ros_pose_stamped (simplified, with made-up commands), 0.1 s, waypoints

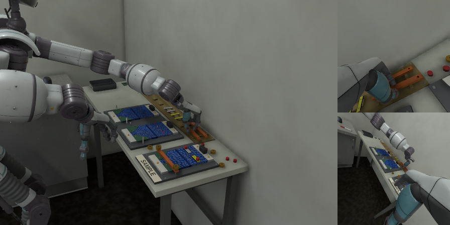R 297 -532 195, 0 0 -100, 83 56 0, 119, tips 21 -14 152, 30 130 154, 6 130 155. L 844 -262 18, 1 0 -100, -100 -5 -1, 0, tips 21 -44 153, 25 -74 154, 9 -55 85. Base. Camera 49 -1585 824, 41 81 -42, 90 -44 2
right_pose: {position: {x: 0.2967, y: -0.5319, z: 0.1950}, orientation: {x: 0.467, y: 0.884, z: 0.002, w: 0.001}}
right_gripper: {position: 0.1190}
right_thumb: {thumb_x: 0.0213, thumb_y: -0.0136, thumb_z: 0.1519}
right_index: {index_x: 0.0299, index_y: 0.1296, index_z: 0.1536}
right_middle: {middle_x: 0.0058, middle_y: 0.1303, middle_z: 0.1545}
left_pose: {position: {x: 0.8444, y: -0.2622, z: 0.0183}, orientation: {x: -0.725, y: 0.689, z: -0.003, w: 0.004}}
left_gripper: {position: 0.0000}
left_thumb: {thumb_x: 0.0215, thumb_y: -0.0443, thumb_z: 0.1527}
left_index: {index_x: 0.0248, index_y: -0.0743, index_z: 0.1543}
left_middle: {middle_x: 0.0087, middle_y: -0.0545, middle_z: 0.0847}
base: {forward: 0.0000, left: 0.0000, turn_left: 0.000}

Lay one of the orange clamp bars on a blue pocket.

right_pose: {position: {x: 0.2975, y: -0.5311, z: 0.1958}, orientation: {x: 0.467, y: 0.884, z: 0.002, w: 0.001}}
right_thumb: {thumb_x: 0.0212, thumb_y: -0.0135, thumb_z: 0.1519}
right_index: {index_x: 0.0300, index_y: 0.1295, index_z: 0.1536}
right_middle: {middle_x: 0.0057, middle_y: 0.1302, middle_z: 0.1545}
left_pose: {position: {x: 0.8444, y: -0.2622, z: 0.0333}, orientation: {x: -0.725, y: 0.689, z: -0.003, w: 0.004}}
left_thumb: {thumb_x: 0.0234, thumb_y: -0.0599, thumb_z: 0.1473}
left_index: {index_x: 0.0270, index_y: -0.0585, index_z: 0.1486}
left_middle: {middle_x: 0.0087, middle_y: -0.0545, middle_z: 0.0803}
base: {forward: 0.0003, left: -0.0005, turn_left: 0.000}
